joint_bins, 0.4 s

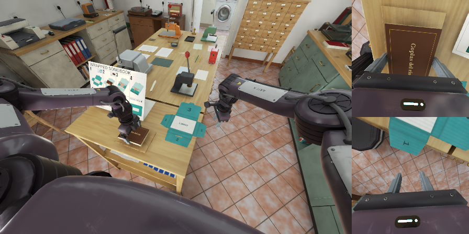R joints 94 0 -126 51 -60 25 33, 610 -45 83, 2 3 -100, 91 41 3, 44. L joints 95 74 -124 105 -62 -6 30, 393 385 42, 0 0 -100, 100 0 0, 110. Torso joints 825. Base. Head 20 52. Camera 128 29 669, 58 21 -79, 34 -94 0

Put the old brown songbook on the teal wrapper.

128 128 128 128 128 128 128 101 128 128 128 128 128 128 128 220 128 128 128 128 128 128
